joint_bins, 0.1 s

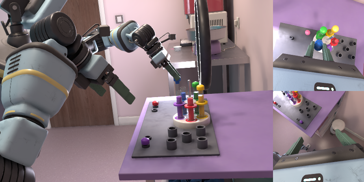R joints 98 44 -33 131 -91 99 27, 428 -153 278, 39 47 -79, 77 -64 0, 110. L joints 147 73 -111 117 -104 68 48, 538 379 187, 57 1 -82, 2 -100 1, 27. Torso joints 404. Camera 641 -867 482, -21 94 -26, 98 19 -11

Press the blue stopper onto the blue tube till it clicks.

128 128 128 128 128 128 128 255 125 124 128 125 127 126 130 43 128
